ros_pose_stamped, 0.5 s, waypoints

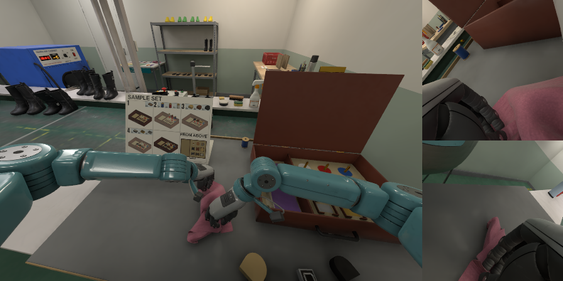R 359 -32 16, 1 1 -100, -19 98 1, 3, tips 16 41 122, 21 59 125, 4 60 125. L 485 23 15, 0 0 -100, -80 61 0, 0, tips 18 -42 122, 21 -57 125, 4 -57 124. Base. Head 0 37. Camera 160 0 489, 80 0 -60, 0 -100 0
right_pose: {position: {x: 0.3588, y: -0.0316, z: 0.0155}, orientation: {x: -0.097, y: 0.995, z: 0.005, w: 0.005}}
right_gripper: {position: 0.0032}
right_thumb: {thumb_x: 0.0164, thumb_y: 0.0413, thumb_z: 0.1223}
right_index: {index_x: 0.0208, index_y: 0.0591, index_z: 0.1245}
right_middle: {middle_x: 0.0040, middle_y: 0.0599, middle_z: 0.1246}
left_pose: {position: {x: 0.4853, y: 0.0231, z: 0.0148}, orientation: {x: -0.444, y: 0.896, z: -0.002, w: 0.002}}
left_gripper: {position: 0.0000}
left_thumb: {thumb_x: 0.0176, thumb_y: -0.0423, thumb_z: 0.1219}
left_index: {index_x: 0.0212, index_y: -0.0575, index_z: 0.1248}
left_middle: {middle_x: 0.0043, middle_y: -0.0566, middle_z: 0.1239}
base: {forward: 0.0000, left: 0.0000, turn_left: 0.000}
head: {pan: 0.001, tilt: 0.649}

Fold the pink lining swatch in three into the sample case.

right_pose: {position: {x: 0.3596, y: -0.0337, z: 0.0169}, orientation: {x: -0.097, y: 0.995, z: 0.000, w: 0.003}}
right_gripper: {position: 0.0000}
right_thumb: {thumb_x: 0.0164, thumb_y: 0.0493, thumb_z: 0.1195}
right_index: {index_x: 0.0202, index_y: 0.0505, index_z: 0.1219}
right_middle: {middle_x: 0.0040, middle_y: 0.0554, middle_z: 0.1236}
left_pose: {position: {x: 0.4856, y: 0.0246, z: 0.0158}, orientation: {x: -0.444, y: 0.896, z: 0.001, w: 0.002}}
left_thumb: {thumb_x: 0.0162, thumb_y: -0.0489, thumb_z: 0.1200}
left_index: {index_x: 0.0205, index_y: -0.0482, index_z: 0.1220}
left_middle: {middle_x: 0.0043, middle_y: -0.0538, middle_z: 0.1229}
head: {pan: 0.003, tilt: 0.648}
